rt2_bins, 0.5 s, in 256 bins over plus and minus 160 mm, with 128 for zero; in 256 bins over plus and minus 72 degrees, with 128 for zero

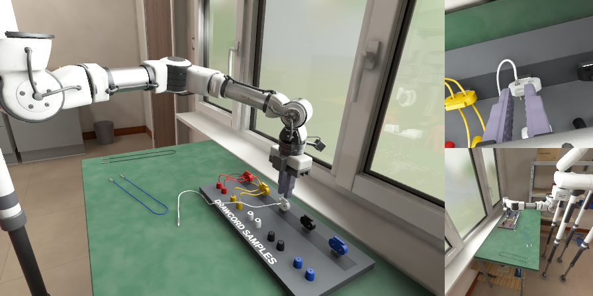R 787 -185 83, 0 0 -100, -2 -100 0, 14. Base. Camera 323 -627 452, 47 80 -37, 87 -49 3

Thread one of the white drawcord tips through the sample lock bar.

0 114 128 107 128 128 128 221 128 128 128
